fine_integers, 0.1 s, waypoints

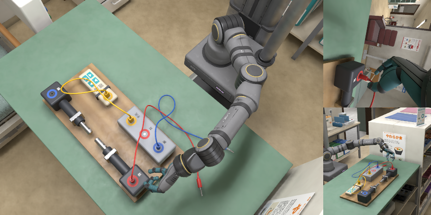R 668 185 147, 32 -71 -63, 92 39 2, 15, tips 13 20 104, 13 59 105, 5 37 61. Base. Camera 739 295 996, -29 -27 -92, -70 71 1
66817,18503,14655,12910,19293,-5914,1548,1308,2017,10446,1289,5917,10521,531,3734,6104,0,0,0

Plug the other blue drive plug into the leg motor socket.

63273,20312,15861,13686,20852,-4301,1626,1372,2078,10442,1283,5948,10491,529,3741,6148,38,20,0
